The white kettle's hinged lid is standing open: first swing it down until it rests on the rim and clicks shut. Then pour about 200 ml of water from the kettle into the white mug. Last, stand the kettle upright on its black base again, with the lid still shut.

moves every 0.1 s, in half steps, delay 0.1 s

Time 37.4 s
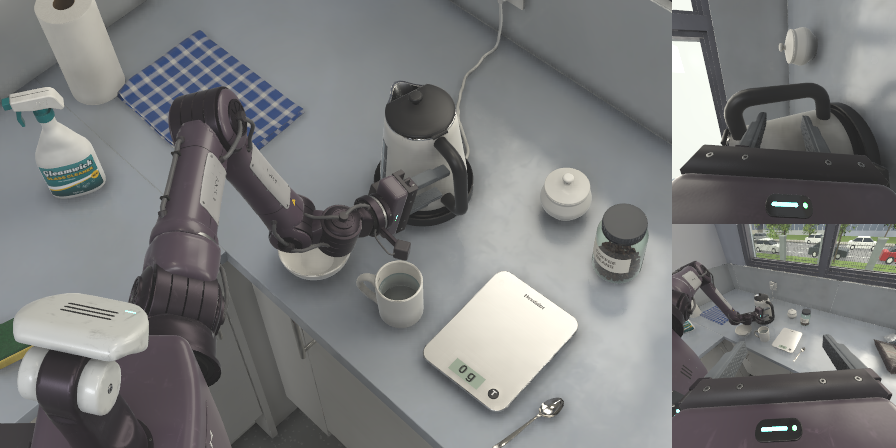C556 R490789360528537589596494473110e450812244 L509885532578524557475597494050e428799499

L455442473501478498534
L465434482502474499500
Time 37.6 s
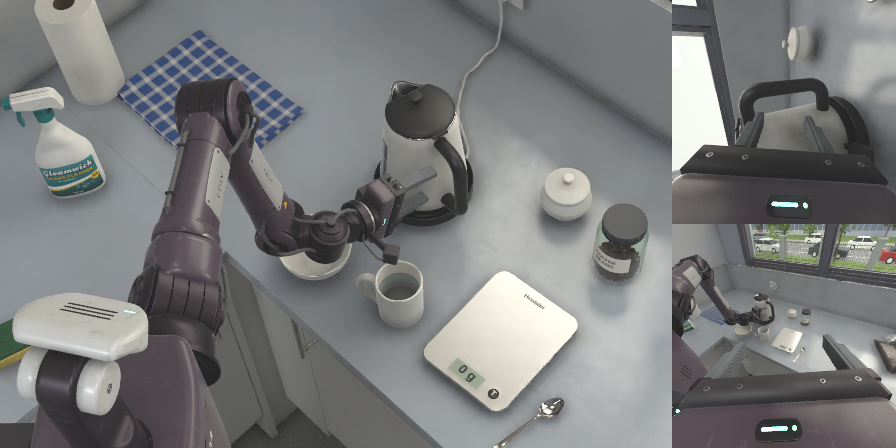C556 R490789360528537589596494473110e450812244 L504880528575524562476597492064e431793499

L476436489502472501519
L485450494500478500500
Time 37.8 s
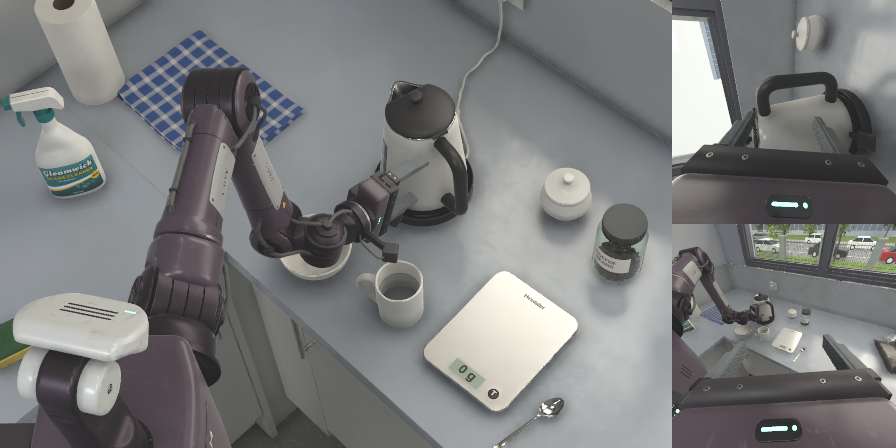C556 R490789360528537589596494473110e450812244 L500873527568524569476597490089e435786498

L490466497501486498500
L492484498
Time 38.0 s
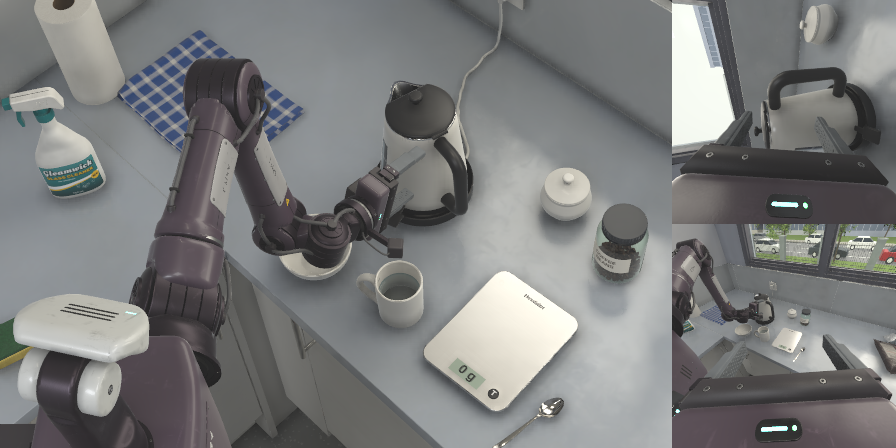C556 R490789360528537589596494473110e450812244 L499869526563524574477597488090e437780496

L496494499
hold
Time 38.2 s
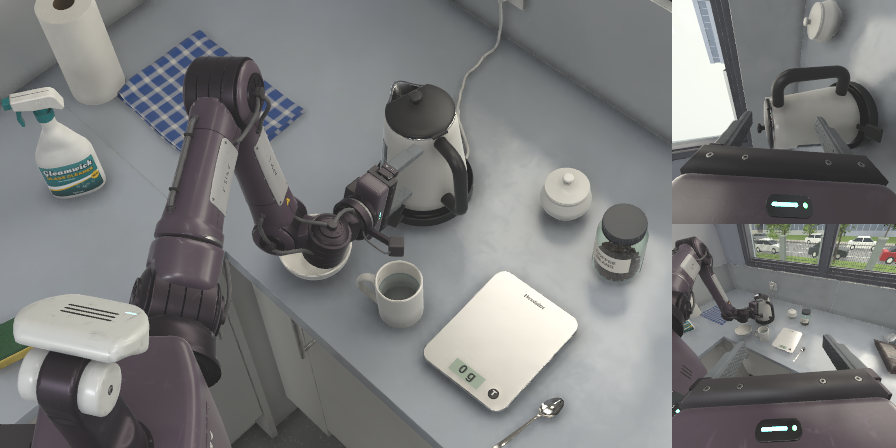C556 R490789360528537589596494473110e450812244 L499868526562524575478597488090e437778496

hold
hold
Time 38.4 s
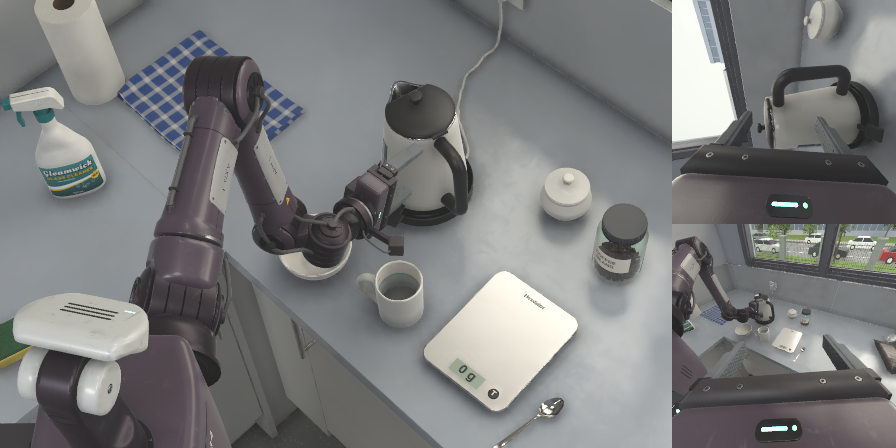C556 R490789360528537589596494473110e450812244 L499868527562523575478597488090e437778496

hold
hold
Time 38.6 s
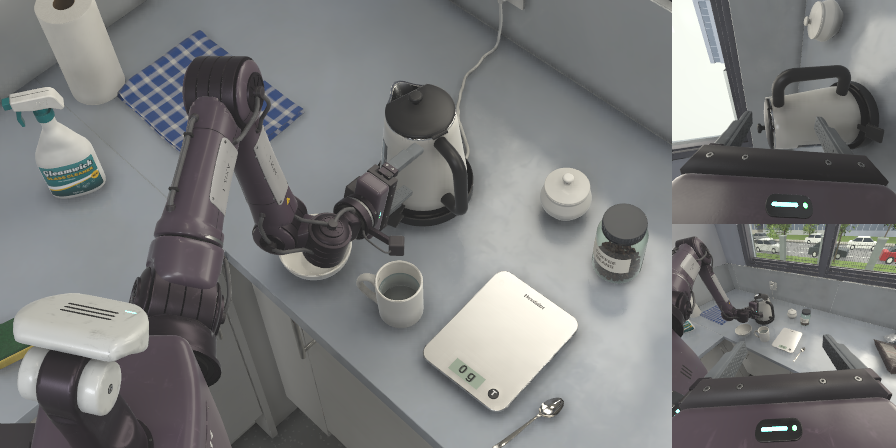C556 R490789360528537589596494473110e450812244 L499868526562523575478597488090e437778496

hold
hold
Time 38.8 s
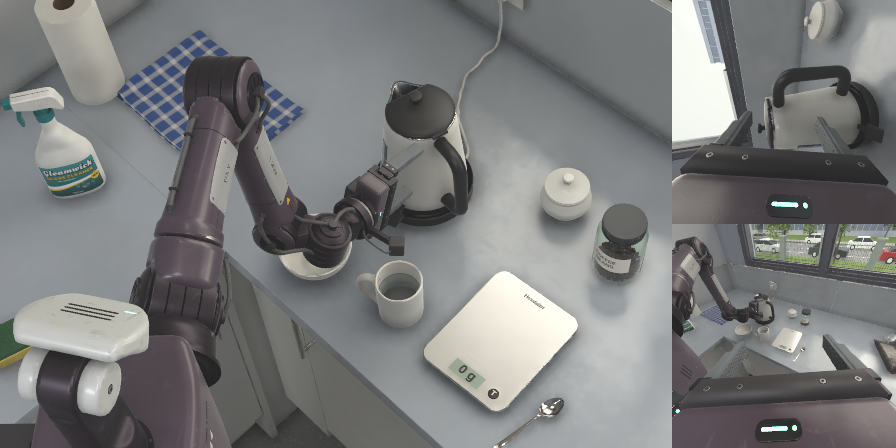C556 R490789360528537589596494473110e450812244 L499868526562523575478597488090e437778496

hold
hold
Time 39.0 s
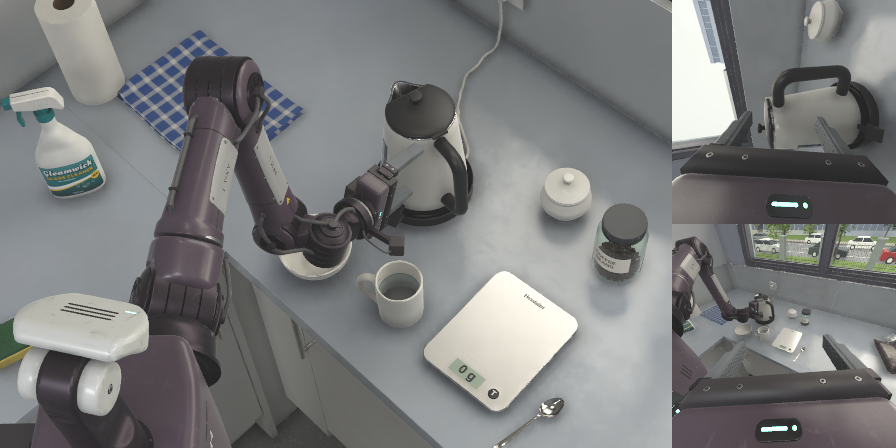C556 R490789360528537589596494473110e450812244 L499868527562523575478597488090e437778496

hold
hold
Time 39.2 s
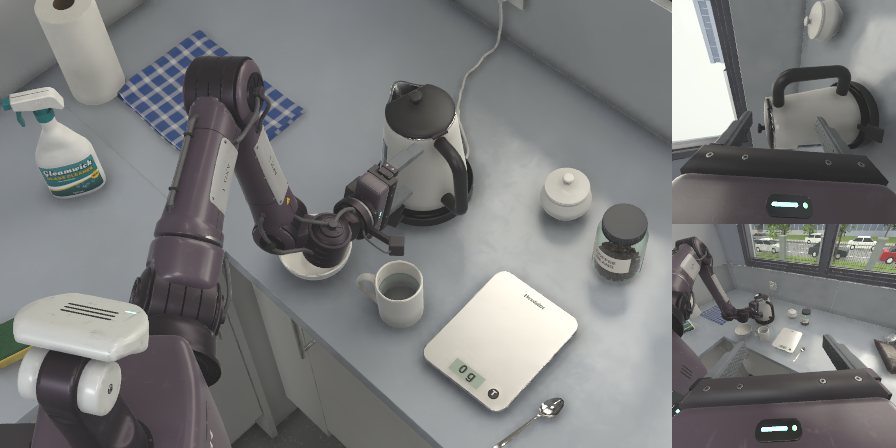C556 R490789360528537589596494473110e450812244 L499868527562523575478597488090e437778496

hold
hold
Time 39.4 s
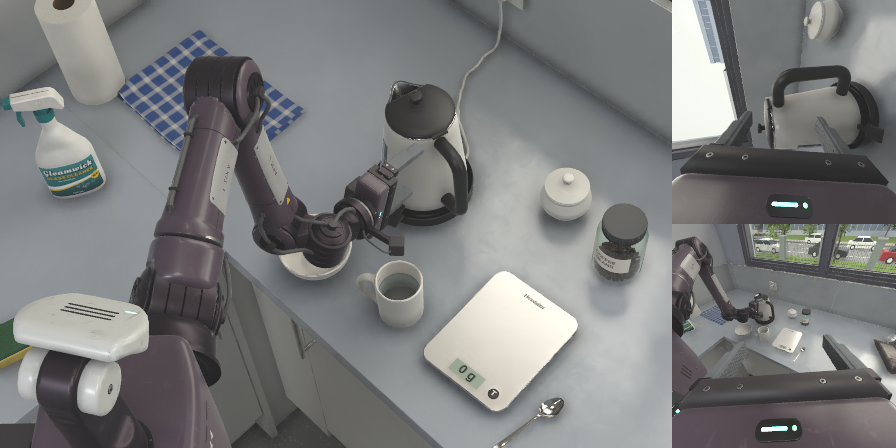C556 R490789360528537589596494473110e450812244 L499868526562523575478597488090e437778496

hold
